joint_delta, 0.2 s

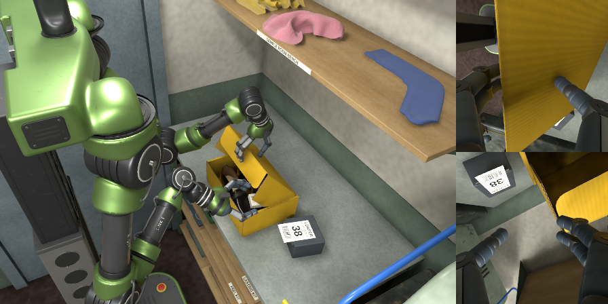R joints -39 -28 139 -59 -95 -20, 426 -165 1110, 93 1 -38, 14 92 35, 67, tips 0 -43 145, 12 41 146, -12 41 146. L joints -25 25 104 -12 -104 -160, 535 14 1108, -23 0 -97, 97 0 -23, 67, tips 0 40 145, 12 -45 146, -12 -45 147. Torso joints 737. Base. Camera 17 -794 1975, 35 66 -67, 90 -45 2

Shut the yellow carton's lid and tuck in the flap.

R558529511574459536501t500500500i500501500m500501500 L469409583451592522497t500500501i500503500m500502500 B500500500
